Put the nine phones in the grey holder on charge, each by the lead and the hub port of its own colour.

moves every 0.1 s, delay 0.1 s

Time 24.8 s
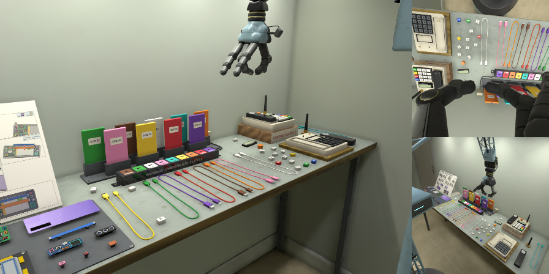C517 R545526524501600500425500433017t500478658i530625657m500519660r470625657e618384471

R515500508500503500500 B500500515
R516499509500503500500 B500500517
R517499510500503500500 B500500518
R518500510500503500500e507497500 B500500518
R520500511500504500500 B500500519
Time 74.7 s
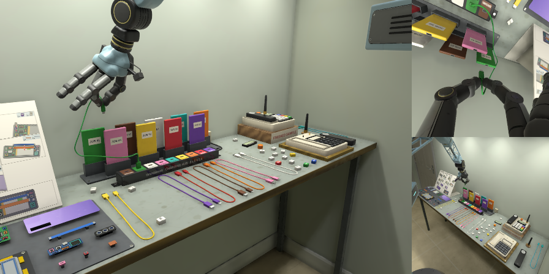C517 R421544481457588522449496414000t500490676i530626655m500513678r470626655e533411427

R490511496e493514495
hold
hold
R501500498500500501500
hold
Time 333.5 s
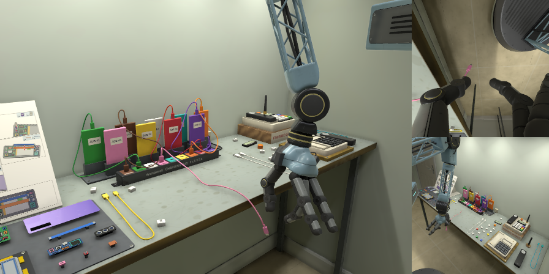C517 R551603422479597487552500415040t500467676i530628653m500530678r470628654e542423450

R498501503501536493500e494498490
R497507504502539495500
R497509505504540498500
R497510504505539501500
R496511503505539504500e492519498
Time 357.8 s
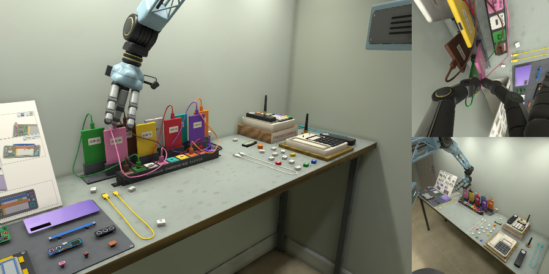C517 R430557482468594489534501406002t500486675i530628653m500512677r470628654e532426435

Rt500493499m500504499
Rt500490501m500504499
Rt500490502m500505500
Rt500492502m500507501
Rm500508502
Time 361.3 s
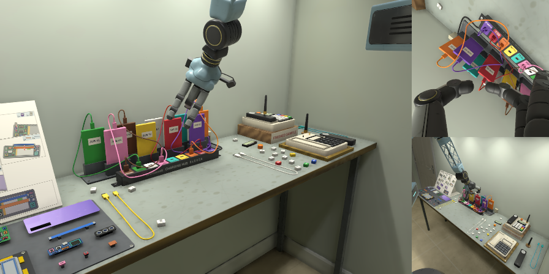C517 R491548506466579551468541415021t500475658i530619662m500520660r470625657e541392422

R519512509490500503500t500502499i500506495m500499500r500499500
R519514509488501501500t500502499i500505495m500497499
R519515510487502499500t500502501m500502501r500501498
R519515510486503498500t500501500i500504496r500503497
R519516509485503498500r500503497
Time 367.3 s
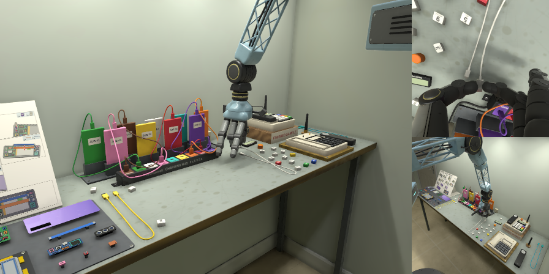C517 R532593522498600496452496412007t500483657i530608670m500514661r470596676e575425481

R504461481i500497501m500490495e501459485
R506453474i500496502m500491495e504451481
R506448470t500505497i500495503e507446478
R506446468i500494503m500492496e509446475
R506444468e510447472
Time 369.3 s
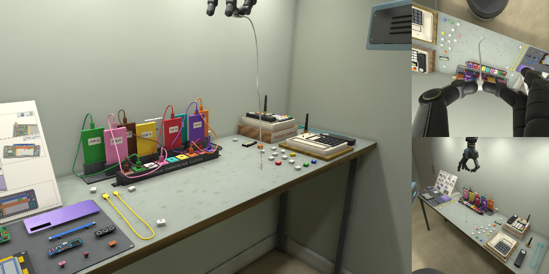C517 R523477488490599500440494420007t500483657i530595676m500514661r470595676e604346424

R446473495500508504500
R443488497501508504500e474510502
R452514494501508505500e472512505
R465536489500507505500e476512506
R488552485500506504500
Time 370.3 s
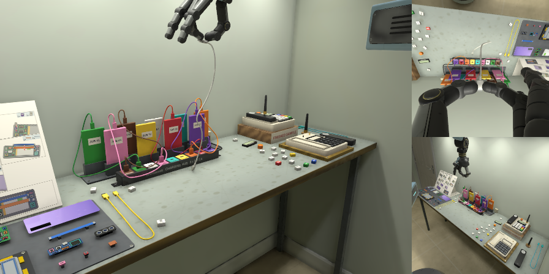C517 R500497475479598505425487435007t500483657i530595676m500514661r470595676e588353425

R528549468
R529547467
R527548468
R523551470m500493497
R517556476
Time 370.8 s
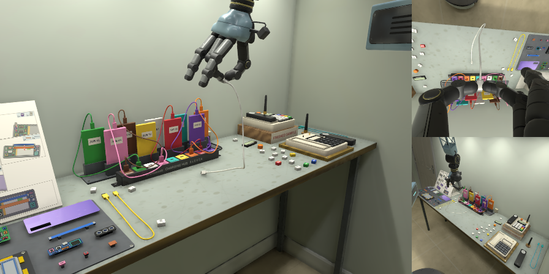C517 R515526457478598505425487435007t500483657i530595676m500514661r470595676e582357427

R510559484
R500560494
R492559503
R484556512t500504498m500494497
R478553520i500501500r500501500
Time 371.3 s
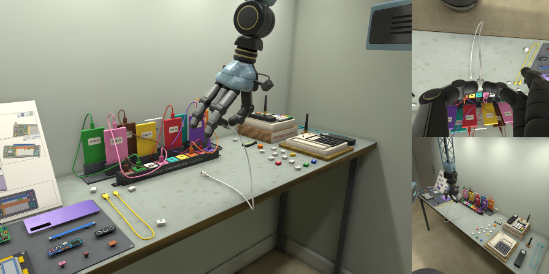C517 R517554452479598505425487435007t500484657i530595676m500514662r470595676e564376437

R472547529t500503498i500502499r500502499
R467540535i500503499r500502499
R464532541i500503498r500503498
R463526544500500501500i500503498r500503498
R461522547i500503499r500503498e494538519
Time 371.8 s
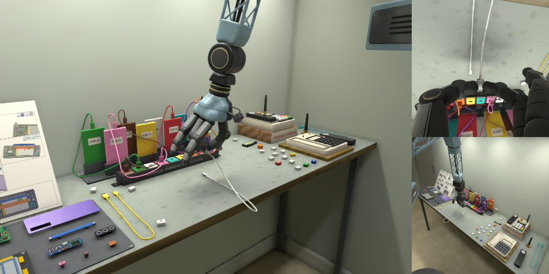C517 R502578467479598505425487435007t500484657i530598675m500514662r470597675e552401449

R460519548
R461516544
R464514541
R477516527
R493521509
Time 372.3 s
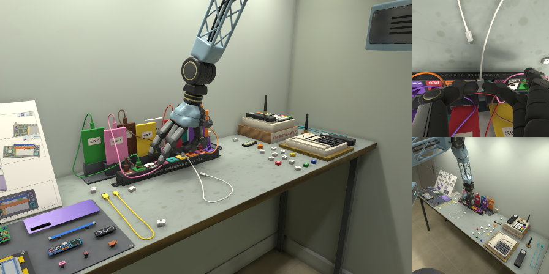C517 R480590492479598504425487435007t500484657i530601674m500514662r470600673e549422457

R502517498t500503499i500500499m500492495
hold
Rr500501500
Ri500502499m500491496r500502499
Rt500504498i500503499m500490495r500503499
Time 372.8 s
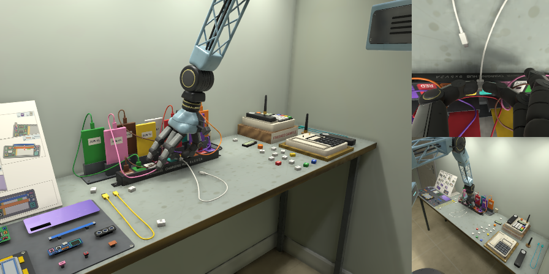C517 R480594492478598505425487435007t500483657i530600673m500514661r470601673e548428459

Rt500505498
Rm500489495r500501500
Ri500501499m500490495r500501499
Rt500500499i500509494m500497497r500509495
Rt500495500i500516489m500505498r500516489
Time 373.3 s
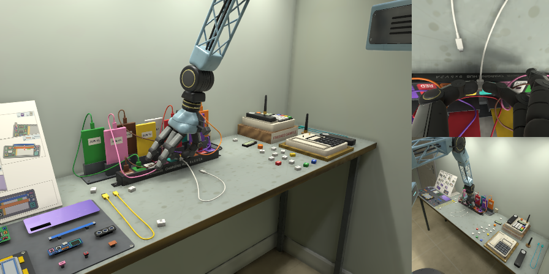C517 R480594492478598505425487435007t500483657i530604672m500514661r470604672e548428459

Rt500493501i500519486m500508499r500517488
Rt500493501m500509501r500512490
Rt500494501m500505501r500507494
Rt500495501
Rr500504496
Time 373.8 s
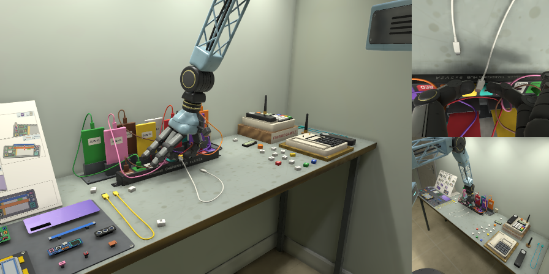C517 R480595492479598505425487435023t500476658i530624657m500522660r470622660e548428459

hold
Rr500504496
R500499500r500503497
hold
R501496500
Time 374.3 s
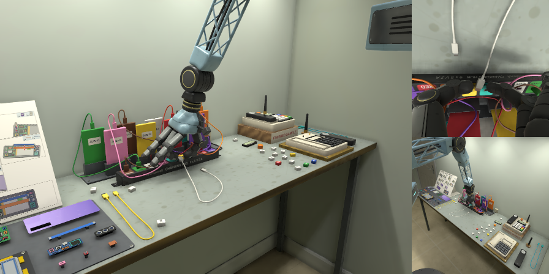C517 R480595492479598505425487435025t500474658i530624657m500522660r470621660e548428459

R501491500t500501500
R501485498502500501500r500503497
R503480495508501503500
R505479493512501505500t500501500
R507483490511501505500t500501500r500503497
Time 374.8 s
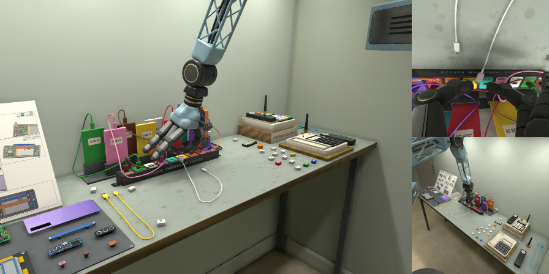C517 R481589492477597509425488435024t500474658i530624657m500522660r470620661e547421455

R508490492508500504500
R504495496r500503497
Rr500503497
Rr500506494
hold
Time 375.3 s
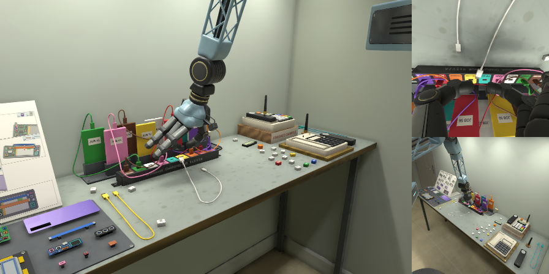C517 R483584489471593520426491434024t500475658i530624657m500522660r470618663e543414446

R501500500
Rt500504504m500496501r500503497
Rr500503497
Rt500504503m500496501
Rt500502502m500496501r500503497
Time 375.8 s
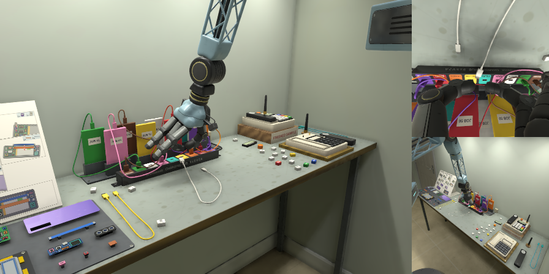C517 R483584489471594520426492434018t500478662i530624657m500519661r470617664e543414446

Rt500501502m500496501
Rm500496501r500503497
Rm500497501r500504497
Rt500500502m500499502r500504497
Rr500503497
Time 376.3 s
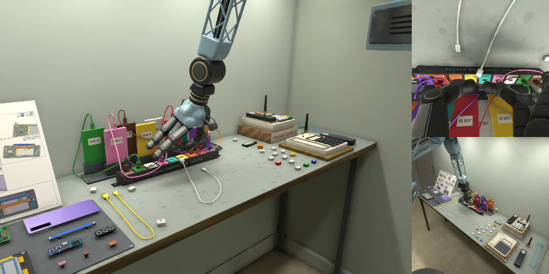C517 R483584489471594520426492434012t500479664i530624657m500514662r470615666e543414446

Rm500501502r500503497
Rt500500501m500502502r500503497
Rm500502502r500508494
Rm500502502r500507494
R501502498501502502500m500502502
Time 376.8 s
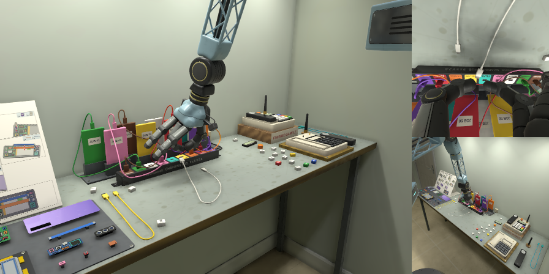C517 R483584489471594520426492434014t500479666i530624657m500516666r470622659e543414446

R502505495503504506500m500502502
R504508491506507510500m500502502
R504510490510509513500m500502502r500501499
R504511488514511513500m500502502e473518469
R503512488517513511500m500502502e468526461
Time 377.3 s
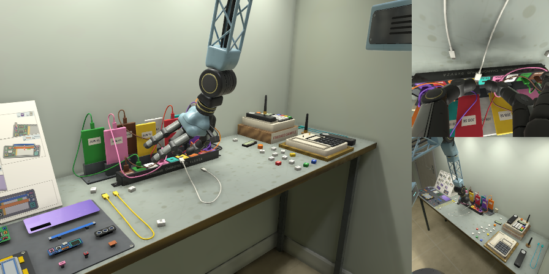C517 R484588486460586533420486441017t500479666i530624657m500519669r470626656e539416442

R503512491519513508500m500502502e464532451
R502513493519511505500t500499500m500502502e463537443
R500512497515508502500t500498501m500502502
R498512501508505501500t500497503m500502502
R498509504t500497504m500502502
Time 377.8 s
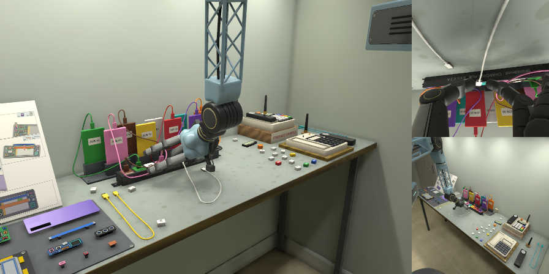C517 R484593483460568562412491453022t500477667i530624657m500522672r470626655e524431420

R499504503t500496505m500502502
Rt500495504m500502502
R500500499t500494504m500502502
Rt500495503m500503502
Rm500503502
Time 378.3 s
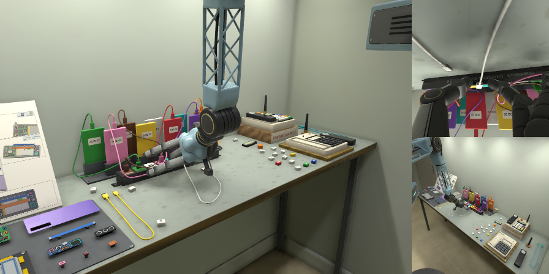C517 R484595484461567563412491454033t500470674i530624657m500526675r470626655e522435418

Rm500503502
Rt500505502m500496501
Rm500496501
Rt500507501m500496501
Rt500508500m500496501
Rt500509499m500496501
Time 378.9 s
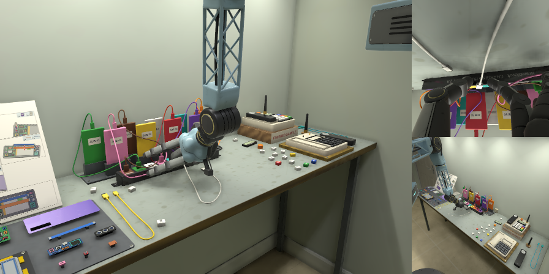C517 R484595484461567563412491454029t500472677i530624657m500525678r470626655e522435418

Rt500510499m500496501
Rt500510499m500495500
Rt500509498m500494499
Rm500493499
Rt500504499m500494499
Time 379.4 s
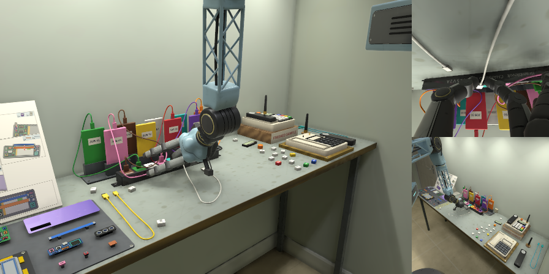C517 R484595484461567563412491454009t500485676i530624657m500518679r470626655e522435418

Rm500494499
Rm500493498
Rt500503500m500493498
R502497498498499498500t500504499m500492497
R504492495494496493500t500505499m500491497
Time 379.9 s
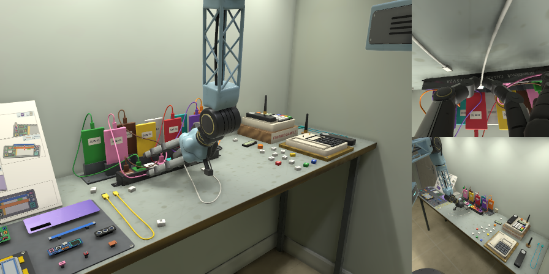C517 R484595484461567563412491454001t500488675i530624657m500513678r470626655e522435418

R506489495489495489500t500506498e512469513
R505490496485494486500e516466519
R504493497482494484500
R502494497480495484500
R500494499480495485500
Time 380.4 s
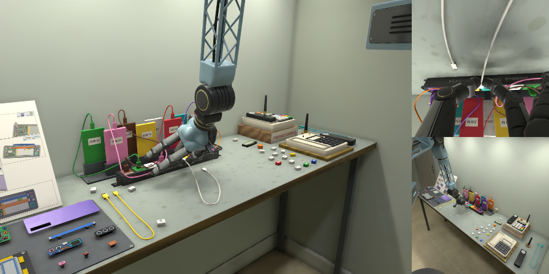C517 R486592481471585545415499447001t500489676i530624657m500513678r470626655e527422423

R499495502480495485500
R498497503479495485500e506506517
R497498504479495485500e509513527
R496499507480496486500e514519538
R495500509480496486500e516530545
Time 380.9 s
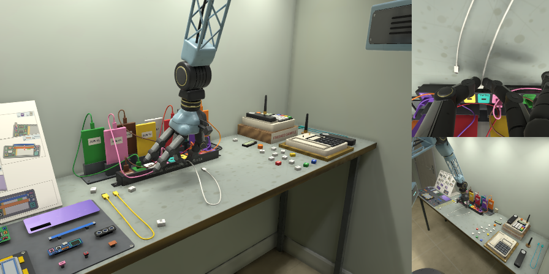C517 R486591480494599511420502440001t500489676i530624657m500513678r470626655e531421430

R495501509482497488500e515536543
R495500510487499491500
R495499509495500497500
R494497507506500506500
R495496505515500513500
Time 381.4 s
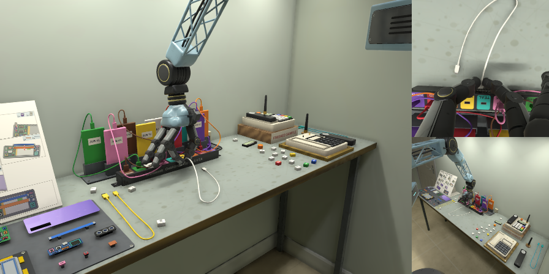C517 R484591485512598487423501436001t500489676i530624657m500513678r470626655e536435445

R497495504519500516500
R498496503520500516500
R499497503520500516500
R499497502520500516500
R500498502520500516500
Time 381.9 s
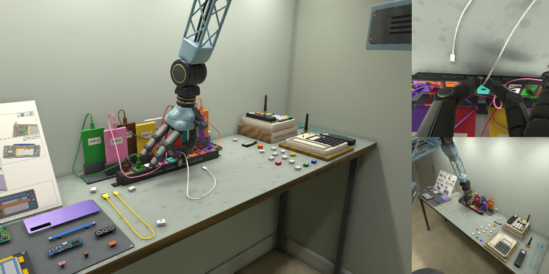C517 R481589488486598516423500436001t500489676i530624657m500513678r470626655e534421437

R500499501519500515500
R501500500517500513500
R501498500511500508500e491505484
R501495499
R503489499499500499500
